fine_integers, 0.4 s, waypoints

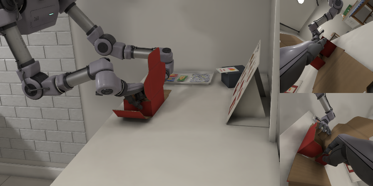R 516 -97 48, 32 26 -91, 25 90 35, 0, tips 14 41 123, 21 52 126, 5 45 63, -12 43 55, -28 40 51. L 521 103 -1, 13 -60 -79, 28 79 -55, 30, tips 55 -104 75, 30 -144 96, 5 -153 102, -20 -144 97, -44 -122 85. Base. Camera 931 -1390 588, -29 90 -34, 96 28 -8
51639,-9731,4824,4424,27865,4511,0,1449,4144,12334,2079,5162,12572,500,4492,6264,-1182,4324,5537,-2771,3999,5074,52053,10300,-113,3404,27686,-9046,2977,5547,-10371,7460,3039,-14400,9606,500,-15296,10169,-2007,-14424,9712,-4424,-12187,8532,0,0,0

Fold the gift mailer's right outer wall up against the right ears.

51618,-9840,4478,4413,27896,4468,0,1755,5033,12035,1971,3968,12132,500,4495,6255,-1171,4328,5529,-2750,4007,5067,50763,10337,-1442,2847,28938,-9141,1477,5182,-10486,7495,2917,-13722,10384,500,-15383,10092,-2049,-14421,9711,-4399,-12097,8598,2,0,0
